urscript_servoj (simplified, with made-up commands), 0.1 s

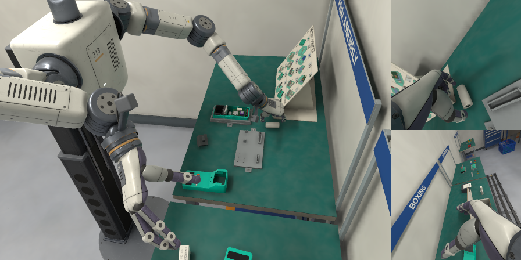R joints 4 130 -10 132 -123 60 4, 491 -462 503, 83 4 -56, -11 -97 -23, 96, tips 15 -12 123, 21 106 124, 4 106 125, -13 107 122, -28 104 102. L joints 62 36 -101 68 25 -53 70, 637 320 42, -4 34 -94, -99 -12 0, 46, tips 15 -5 124, 15 -89 125, 7 -44 74, -10 -40 66, -22 -40 59. Torso joints 848. Camera 618 -739 961, -23 70 -68, 97 22 -9
right: servoj([0.0774, 2.2683, -0.1743, 2.2994, -2.1422, 1.0503, 0.0622])
right: rq_move(0)
right: set_thumb([0.015, -0.012, 0.123])
right: set_index([0.021, 0.106, 0.124])
right: set_middle([0.004, 0.106, 0.125])
right: set_ring([-0.013, 0.107, 0.122])
right: set_little([-0.028, 0.104, 0.102])
left: servoj([1.0800, 0.6224, -1.7645, 1.1937, 0.4443, -0.9305, 1.2139])
left: rq_move(132)
left: set_thumb([0.015, -0.005, 0.124])
left: set_index([0.015, -0.089, 0.125])
left: set_middle([0.007, -0.044, 0.074])
left: set_ring([-0.010, -0.040, 0.066])
left: set_little([-0.022, -0.040, 0.059])
set_torso([0.848])

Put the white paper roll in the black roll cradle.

left: servoj([1.0633, 0.6079, -1.7621, 1.1634, 0.4340, -0.9129, 1.2195])
left: rq_move(155)
left: set_thumb([0.015, -0.011, 0.124])
left: set_index([0.015, -0.083, 0.125])
left: set_little([-0.021, -0.040, 0.059])
